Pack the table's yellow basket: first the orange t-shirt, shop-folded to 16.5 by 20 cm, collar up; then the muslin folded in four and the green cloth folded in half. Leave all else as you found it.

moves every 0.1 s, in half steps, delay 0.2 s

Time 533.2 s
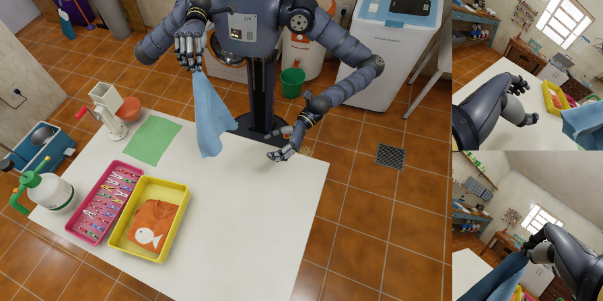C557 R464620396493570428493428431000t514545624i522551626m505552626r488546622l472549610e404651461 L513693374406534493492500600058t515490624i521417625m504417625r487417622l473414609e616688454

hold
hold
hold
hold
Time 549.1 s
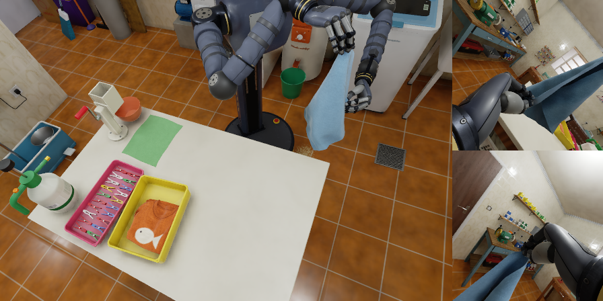C557 R566620402544570444543428445000t514545624i522550626m505552626r488546622l472549610e477651408 L583691412410504456456500590000t514458624i522449626m503455624r487453622l472451609e643675527

hold
hold
hold
hold
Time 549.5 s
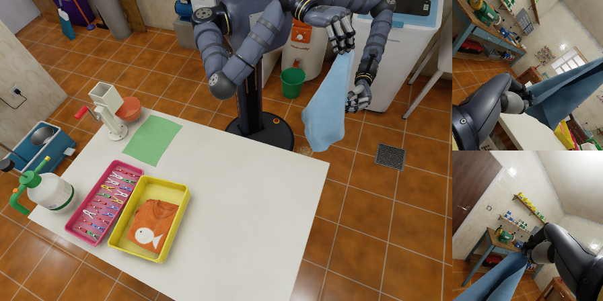C557 R566620402544570444543428445000t514545624i522550626m505552626r488546622l472549610e477651408 L583691412410504456456500590000t514458624i522449626m503455624r487453622l472451609e643675527

hold
hold
hold
hold
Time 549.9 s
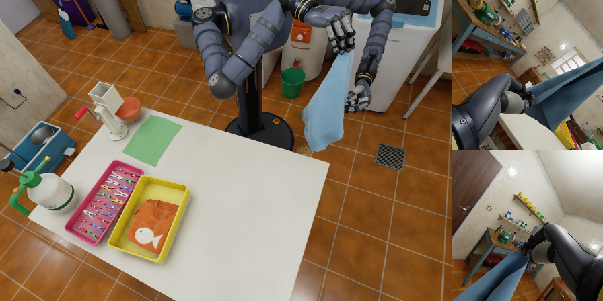C557 R566620402544570444543428445000t514545624i522550626m505552626r488546622l472549610e477651408 L583691412410504456456500590000t514458624i522449626m503455624r487453622l472451609e643675527

hold
hold
hold
R491500495 L492494500502500499500
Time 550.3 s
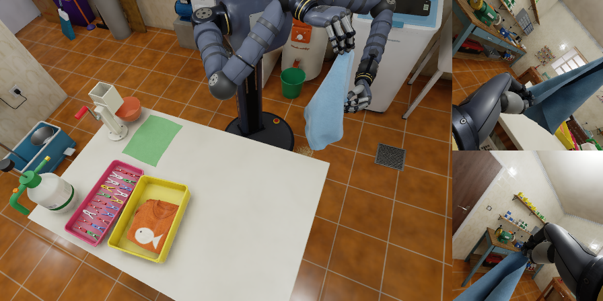C557 R566620402544570444543428445000t514545624i522550626m505552626r488546622l472549610e477651408 L583691412410504456456500590000t514458624i522449626m503455624r487453622l472451609e643675527

R480502490502498501500 L483486501505498497500
R468504482502496501500 L470476501507498496500
R459504475502494501500 L461468505511498493500
R450506470504494501500 L456462506515496492500
